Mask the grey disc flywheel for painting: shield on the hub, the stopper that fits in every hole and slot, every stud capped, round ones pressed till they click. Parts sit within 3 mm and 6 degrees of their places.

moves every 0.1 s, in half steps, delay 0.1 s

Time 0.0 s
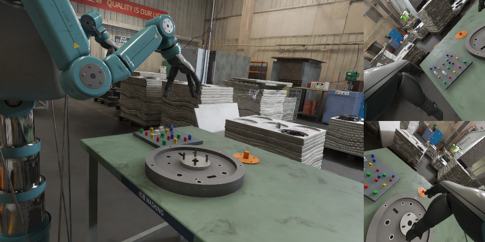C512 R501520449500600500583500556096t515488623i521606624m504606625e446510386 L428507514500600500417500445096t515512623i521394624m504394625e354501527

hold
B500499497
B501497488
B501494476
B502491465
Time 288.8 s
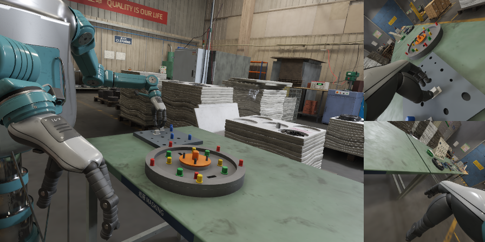C512 R468551322500600500594500467096t515488623i521606624m504606625e385543328 L476569530500600499436501577022t514472625i523435625m507435625e398514525

L500508500
hold
hold
hold
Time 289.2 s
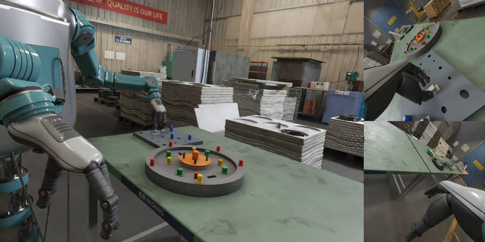C512 R468551321500600500594500467096t515488623i521606624m504606625e385543328 L476571530500600500436500577022t514472625i523435625m507435625e399515524

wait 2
L500510500
L500518500
L500524500
L500522500
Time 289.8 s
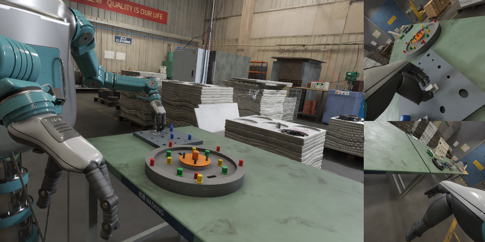C512 R468551321500600500594500467096t515488623i521606624m504606625e385543328 L476573530500600500436500577022t514472625i523435625m507435625e399516524

L500514500
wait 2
Lt501495499i500501500m500502500
Lt501493499i500504500m500505500
hold
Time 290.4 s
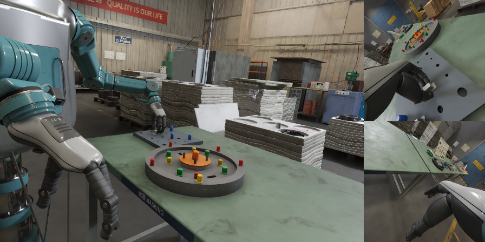C512 R468551321500600500594500467096t515488623i521606624m504606625e385543328 L476576530500600500436500577021t515471625i523436625m507435625e399517523

Lt500496500i500504500m500505500
Lt500497500i500504500m500505500
Lt500502500i500504500m500505500
Lt500501500i501500500m500501500
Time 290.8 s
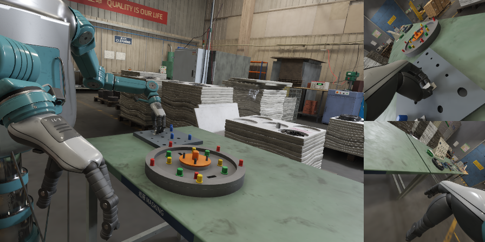C512 R468551321500600500594500467096t515488623i521606624m504606625e385543328 L476576530500600500436500577010t515465624i524440625m507441625e399517523

Lt500493498i500501499m499502498
Lt501484495i499504498m499505497
Lt502481493i498507497m499508496
L500498500t502483494i498508497
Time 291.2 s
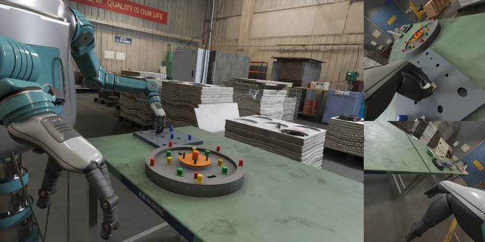C512 R468551321500600500594500467096t515488623i521606624m504606625e385543328 L476576530500600500436500577008t515464624i524441625m506442625e399517523

L500484500
L502468498t501485495
L503454493
L508444485
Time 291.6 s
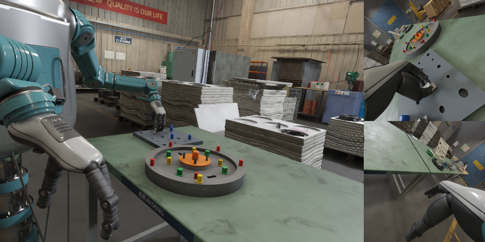C512 R468551321500600500594500467096t515488623i521606624m504606625e385543328 L476573530500600500436500577007t515463624i523441625m506442625e399516524

L518438461500502500500
L531438435500504500500
L538452415500506500500
L543468407500506500500
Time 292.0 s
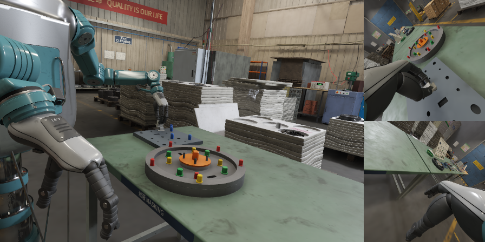C512 R468551322500600500594500467096t515488623i521606624m504606625e385543328 L480561522500600500437500578007t515463624i523441625m506442625e399513526

L546482402e539492506
L548490400500504500500
L547494398498506500500
L547498398498506500500
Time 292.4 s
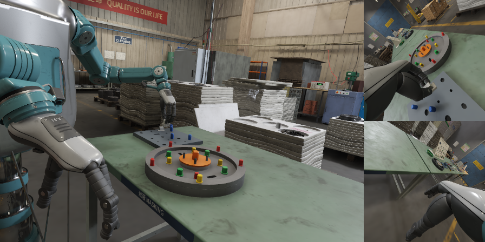C512 R468551321500600500594500467096t515488623i521606624m504606625e385543328 L489556502500600501440499580007t515463624i523441625m506442625e407511527

L549500398500504498500
L547500398500504498500
L547498398498506498500
L549500398498506498500
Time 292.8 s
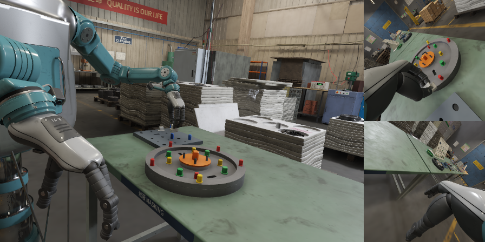C512 R468551321500600500594500467096t515488623i521606624m504606625e385543328 L499556481500600501443499582007t515463624i523441625m506442625e421510526

L550500400e578526454
L550500400498504500500
L547500396498506500500
L547500396500506498500
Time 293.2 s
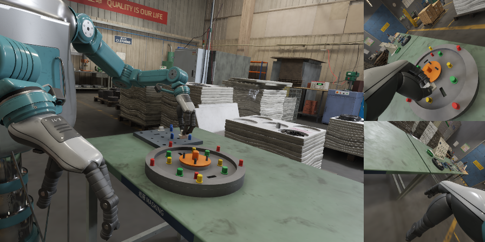C512 R468551322500600500594500467096t515488623i521606624m504606625e385543328 L509556460500600500446499584007t515463624i523441625m506442625e437514518

L547500396500506498500
L547500398
L547500398500506500500
L548504400
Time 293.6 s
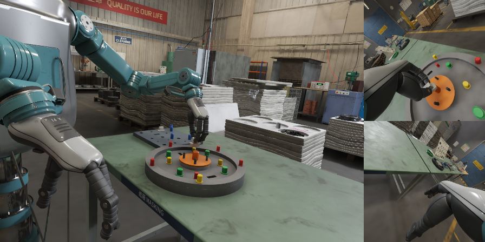C512 R468551321500600500594500467096t515488623i521606624m504606625e385543328 L519556439500600500449500586007t515463624i523441625m506442625e451520501

L543518411500504498500
L537532426
L527536453
L519532477
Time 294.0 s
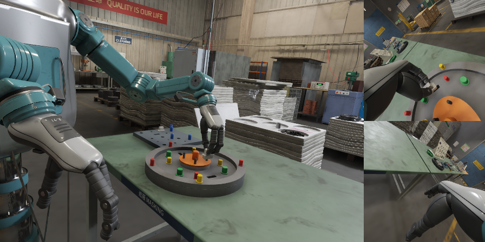C512 R468551321500600500594500467096t515488623i521606624m504606625e385543328 L528559420500600501452499588007t515463624i523441625m506442625e461521483

L509520495
L502510500t500485494
hold
hold
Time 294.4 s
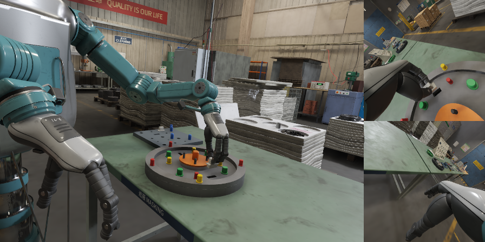C512 R468551321500600500594500467096t515488623i521606624m504606625e385543328 L530563417500600500452500588007t515463624i523441625m506442625e462522479

hold
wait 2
L498510502
L496520503500502500500
L496524501
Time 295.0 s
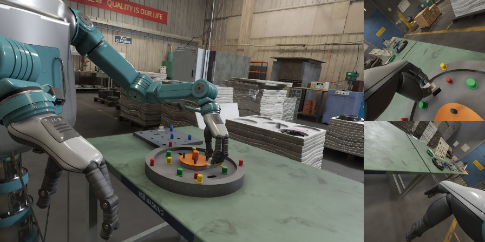C512 R468551321500600500594500467096t515488623i521606624m504606625e385543328 L530564417500600500452500587007t515463623i523441625m506442625e462522479

L498522500500502500500
L502518498
L506516497
L508514497
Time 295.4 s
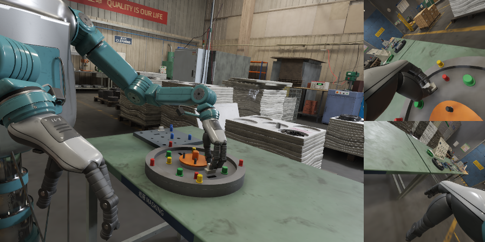C512 R468551321500600500594500467096t515488623i521606624m504606625e385543328 L530569418500600500453500588007t515463623i523441625m506442625e461523478

L508514497
L504512497
L502512500
hold
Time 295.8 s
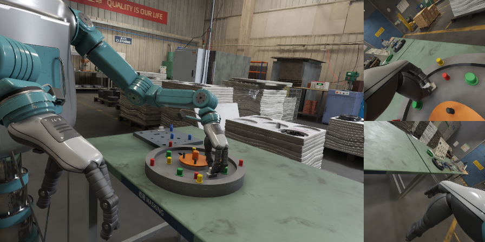C512 R468551321500600500594500467096t515488623i521606624m504606625e385543328 L531572417500600500453500588007t515463623i523441625m506442625e461523476

hold
hold
L498504500
hold
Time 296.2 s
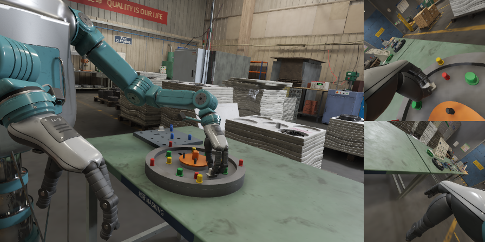C512 R468551321500600500594500467096t515488623i521606624m504606625e385543328 L531572417501600500453500588007t515463623i523441624m506442625e461523476

hold
hold
L498512502t502476490i499512496m499513494
L498520502t504468484i498516493m499517490
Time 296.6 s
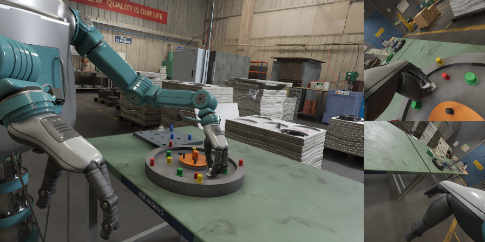C512 R468551321500600500594500467096t515488623i521606624m504606625e385543328 L531572417501600500453500588007t514463623i523441624m506442625e461523476

L498526502t504467483
L498528500m498517491
L498530500i496515494
L496532501
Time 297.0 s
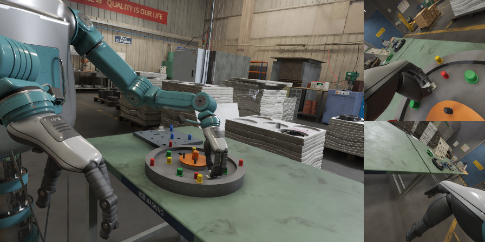C512 R468551322500600500594500467096t515488623i521606624m504606625e385543328 L531574417501600500452501588006t515463623i524443624m507443624e461524476

L498532502t505466483
hold
hold
L498518502t504473488i499511495m500512494
L498508502t501490497i500504499m500504499
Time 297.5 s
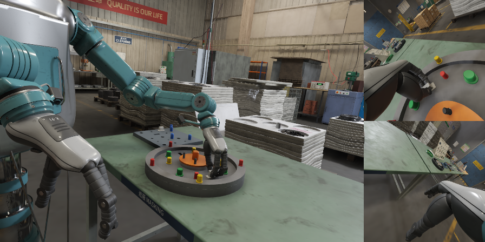C512 R468551322500600500594500467096t515488623i521606624m504606625e385543328 L531575417502600499453501588006t514464623i523443624m505443624e461524475

L500506502t500501500i500499500m500499500
Lt500501500i499499500
L498504502t500501500i499498500m500498500
L498498500t500502500i500498500m500498500
